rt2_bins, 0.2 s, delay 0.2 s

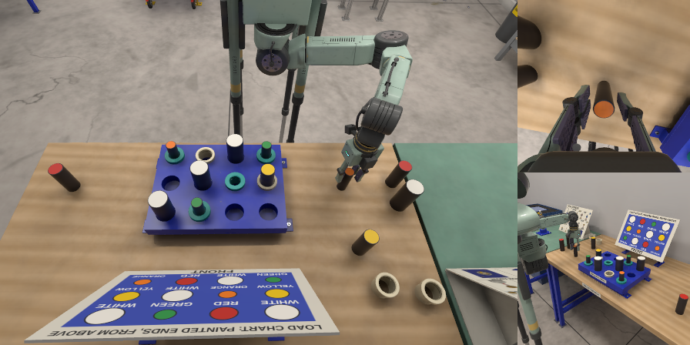R 637 214 74, 0 0 -100, 26 -97 0, 45. Base. Camera 1078 -81 770, -54 3 -84, 2 100 3

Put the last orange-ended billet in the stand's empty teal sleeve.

0 128 128 128 128 128 128 214 128 128 128
